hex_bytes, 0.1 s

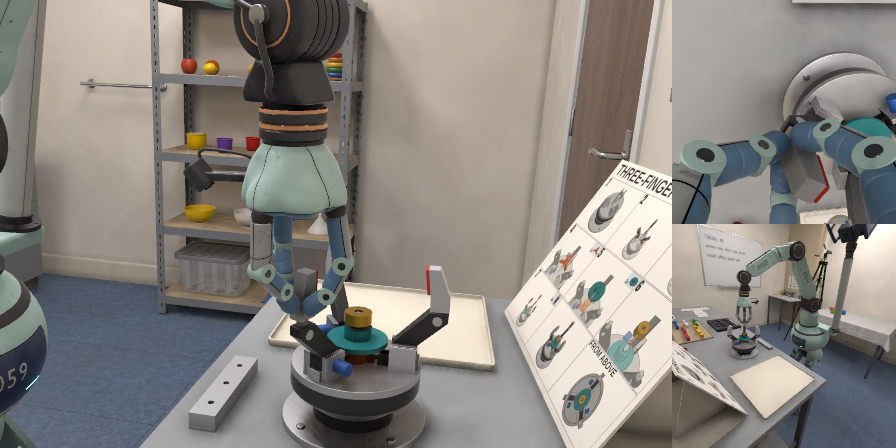R -30 206 540, 3 100 4, 66 -5 75, 6, tips 0 -4 144, 12 6 146, -13 7 146. Base. Camera 372, 1 24 97, 100 -4 0

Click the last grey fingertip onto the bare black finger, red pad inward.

7F97F981B800800800D21800800800800800800800800800800800800
